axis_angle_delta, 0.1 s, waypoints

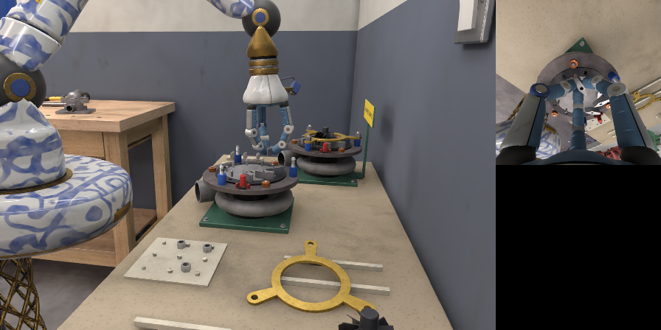R 484 186 130, 7 -2 -100, 37 -93 4, 8, tips 0 -11 145, 14 7 146, -8 5 145. Base. Camera 580 -574 317, -17 94 -28, 98 18 1

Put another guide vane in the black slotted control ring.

position: 0.8 -1.6 -0.3; rotation: 0.00 -0.07 -1.00 2.9; gripper: 0.0; thumb: 0.1 0.3 -0.2; index: -1.4 -0.7 -0.8; middle: 0.7 0.2 -0.3
base: 0.0 0.0 0.0
